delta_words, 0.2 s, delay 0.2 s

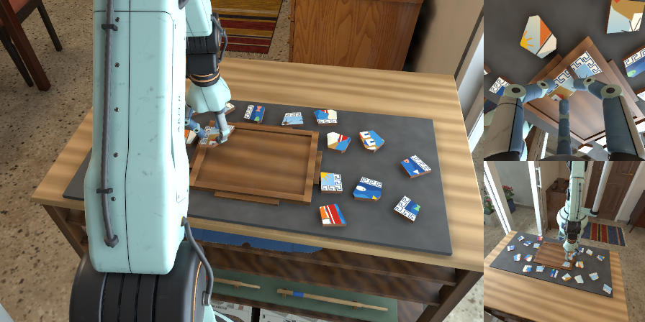R -99 646 669, 0 100 0, 100 0 9, 35, tips 0 -25 146, 22 12 145, -23 13 146. Base. Camera 718, -4 75 66, 100 5 0

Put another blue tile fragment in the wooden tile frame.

R right 8 down 13 near 2 cw 1 close 15t500503499i495498498m506497498 B500500500
